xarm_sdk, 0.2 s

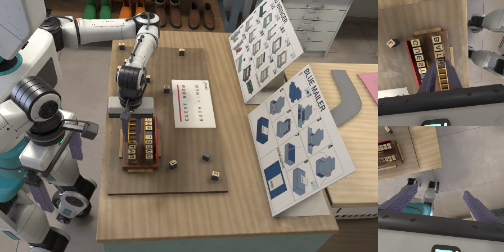R 329 -212 1177, 0 0 -100, 0 -100 0, 128. L 366 109 956, 0 -1 -100, -94 -33 0, 25. Base. Camera 639 -565 1893, -9 64 -76, 96 25 10
right.set_servo_cartesian([328.7, -211.9, 1177.4, -179.9, -0.1, 0.0])
right.set_gripper_position(850)
left.set_servo_cartesian([365.8, 109.3, 955.5, 179.9, -0.6, -70.7])
left.set_gripper_position(168)
base.move(0.0, 0.0, 0.0)

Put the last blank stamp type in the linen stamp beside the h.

right.set_servo_cartesian([328.5, -212.2, 1177.3, -179.9, -0.1, 0.0])
left.set_servo_cartesian([377.2, 110.6, 974.5, 179.9, -0.6, -72.3])
left.set_gripper_position(214)
base.move(-0.1, -0.1, 0.0)
